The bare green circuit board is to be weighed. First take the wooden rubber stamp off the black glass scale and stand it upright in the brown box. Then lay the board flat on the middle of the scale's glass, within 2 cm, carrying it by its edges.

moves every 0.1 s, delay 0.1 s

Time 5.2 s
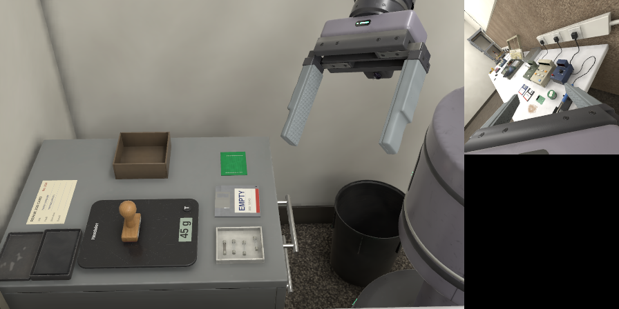C541 R528584350464549421428539557110e608494403

hold
R496504503501501500500
R490511508501502501500
R481519515502504502500
R473527521504506502500
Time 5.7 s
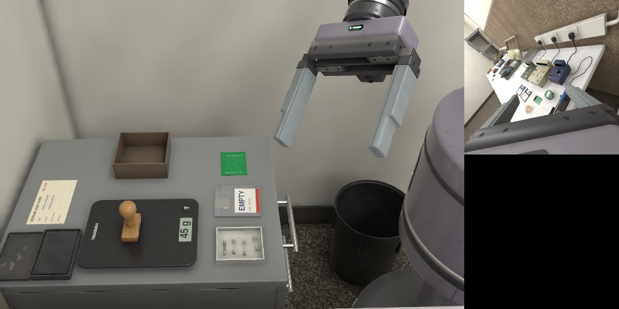C541 R525587353462550422429538559110e606494403

R469533525505508502500
R467535527505508503500
R466535528505508503500
R466536528506509503500
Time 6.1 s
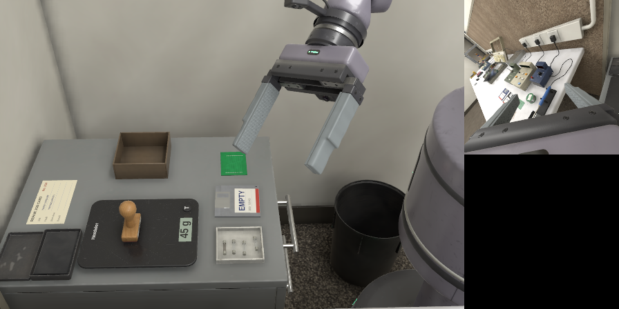C541 R511601363453553429434531568110e590498406

R466536528506509503500
R466536528506509503500
R466536528506509503500
R466535528505509503460
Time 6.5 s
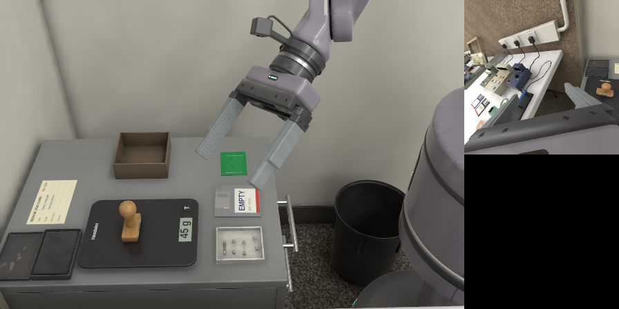C541 R497617375443556440441523577110e572506410

R466535528505509503460
R466535529506509503460
R467535528506509503500
R466535528506509504473
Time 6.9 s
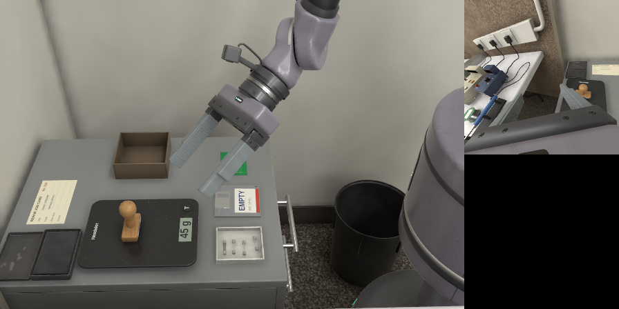C541 R482632387434557451450515585078e558518414

R466535529506509504500
R467535529506509503500
R468534528505509503500
R469532526505509503500
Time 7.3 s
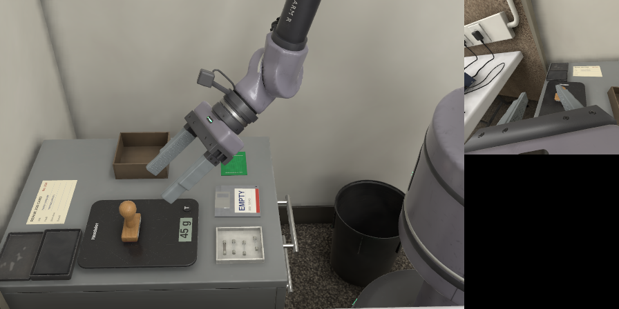C541 R468648400427557463459507591066e547533418

R474526522504508502500
R481519516503506502500
R489511510
R495504504502502501500
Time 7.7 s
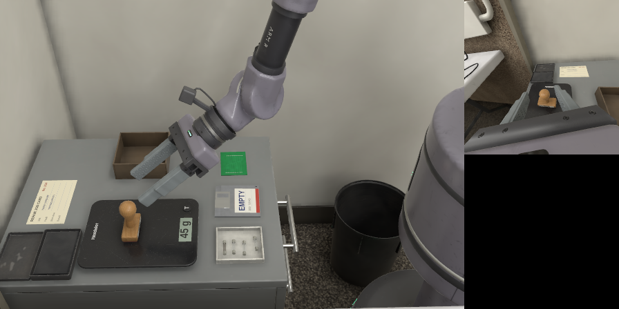C541 R458658408422556472467501594062e540545420

R499500501
hold
hold
R497504499
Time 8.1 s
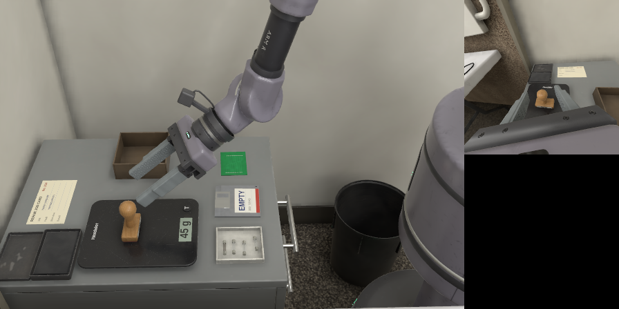C541 R457659409422556474469500595062e540546420

R493511497
R488518496
R484523495
R485523495
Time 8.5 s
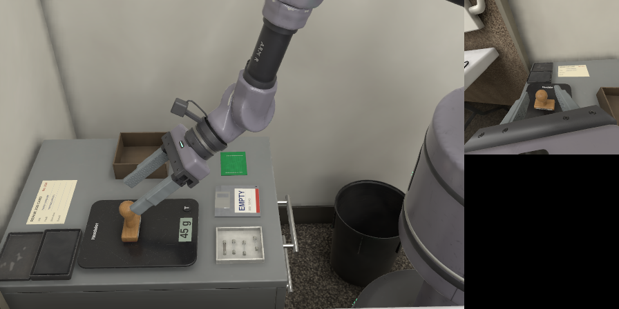C541 R453664407422556474468500595062e538551419

R487518496500500500463
R492511498
R496505499
hold
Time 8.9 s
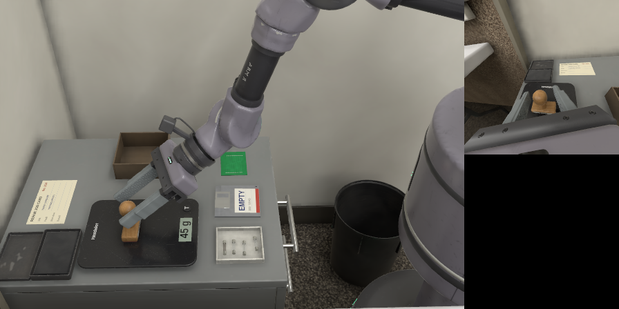C541 R448671406422556474468500595045e535560418

hold
hold
hold
R500491500500500500494
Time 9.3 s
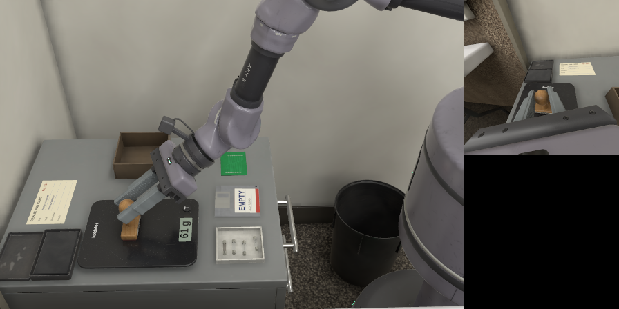C541 R448671406422556474468500595030e535560417

R500481503
R500472513500502500500
R499470525500503500500
R498479538500504500500
